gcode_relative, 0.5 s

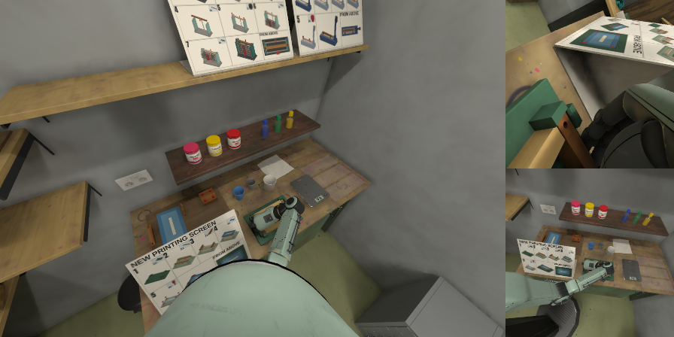R 521 -44 41, 42 29 -86, -50 87 5, 14, tips 20 39 148, 31 72 150, 8 73 149, -14 52 68. Base. Head -2 47. Camera 110 -3 918, 68 -2 -73, -4 -100 0

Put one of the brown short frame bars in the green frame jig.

G91 G1 X-0.1 Y-0.1 Z-0.7 A0.0 B-0.1 C0.0 S19.5
M100 (thumb) -2.7 -27.7 9.2
M100 (index) 2.2 16.8 5.0
M100 (middle) 0.9 14.4 5.3
